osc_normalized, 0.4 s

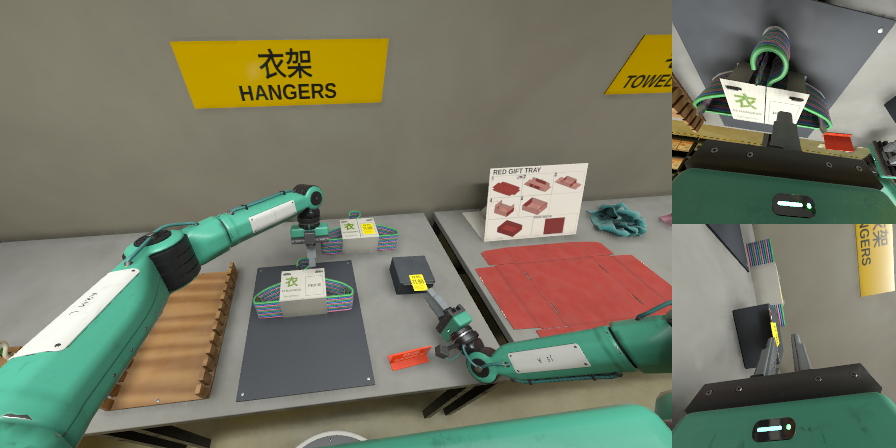R 497 -335 85, 95 31 1, -1 -1 100, 22. L 618 13 139, -43 0 -90, 0 -100 0, 0. Base. Camera 139 -11 743, 73 -8 -68, -11 -99 0

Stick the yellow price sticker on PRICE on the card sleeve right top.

[0.131, 0.047, -0.071, 0.000, 0.000, 0.000, 0.60, -0.002, 0.000, -0.001, 0.000, 0.000, 0.000, 1.00, 0.000, 0.000, 0.000]
